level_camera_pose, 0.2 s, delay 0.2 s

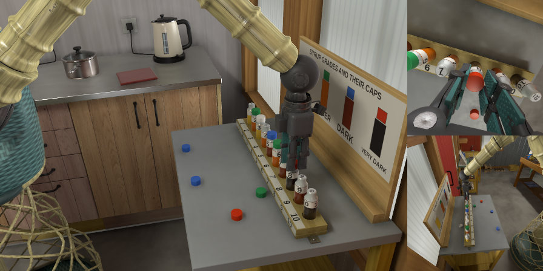R 197 517 774, 0 100 0, 16 0 -99, 26. Base. Camera 1497, -3 49 87, 100 7 0
R549629444500600500516500401026 B500500500

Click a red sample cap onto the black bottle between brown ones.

R549631444499600500516500401039
